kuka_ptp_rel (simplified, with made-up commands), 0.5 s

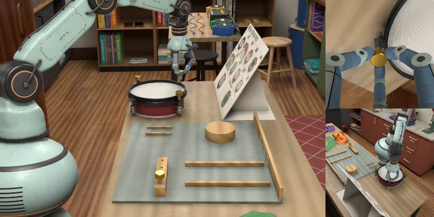R joints 49 45 57 8 71 -150, 413 -486 977, 2 -1 -100, -15 99 -1, 20, tips 0 -19 146, 15 8 146, -16 9 146. Torso joints 249. Base. Camera -1341 -509 1538, 92 5 -38, 4 -100 -3

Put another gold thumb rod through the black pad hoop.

PTP_REL {A1 -0.16, A2 0.88, A3 0.82, A4 0.06, A5 -1.71, A6 -0.08}
GRIP(4.7)
